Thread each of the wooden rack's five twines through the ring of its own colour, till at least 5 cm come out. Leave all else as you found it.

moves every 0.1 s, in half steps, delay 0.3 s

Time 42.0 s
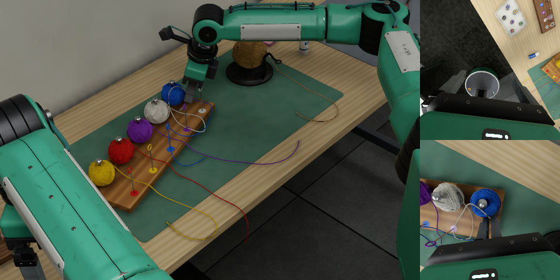C542 R476733557471596505516500599001e584680542 L440667384500600500500500600110e499627314

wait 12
R502498496e496498500
Re496498500
Re496498500
R503498499e496498500
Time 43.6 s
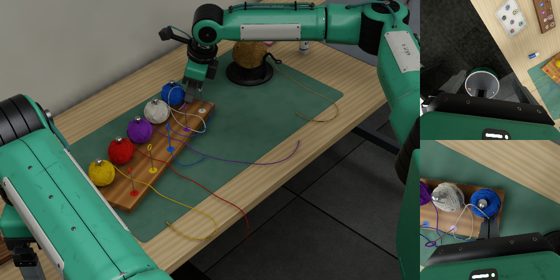C542 R476733557471596505516500599001e584680542 L440667384500600500500500600110e499627314

Re496500500
Re496500500
Re496500500
Re496498500
Re498496499
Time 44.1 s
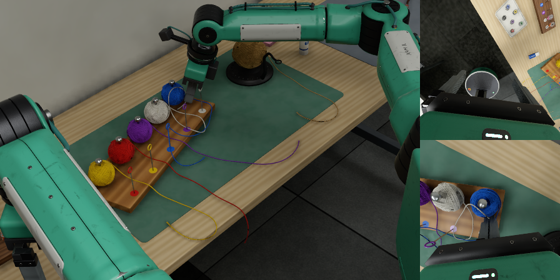C542 R476733557471596505516500599001e584680542 L440667384500600500500500600110e499627314

Re496498500
Re498496499
Re498496499
Re498496499
